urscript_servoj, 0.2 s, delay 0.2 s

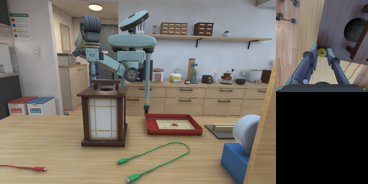R joints 64 116 -74 94 118 -103 -73, 692 -91 1043, -1 0 -100, 94 33 -1, 24. Torso joints 612. Base. Camera 1322 182 1159, -97 -10 -24, -11 99 3
servoj([1.1201, 2.0168, -1.2898, 1.6398, 2.0542, -1.7966, -1.2686])
rq_move(204)
set_torso([0.612])
set_base([0.000, 0.000, 0.0000])

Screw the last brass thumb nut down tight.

servoj([1.1252, 2.0287, -1.3020, 1.6408, 2.0648, -1.7773, -0.3046])
rq_move(216)
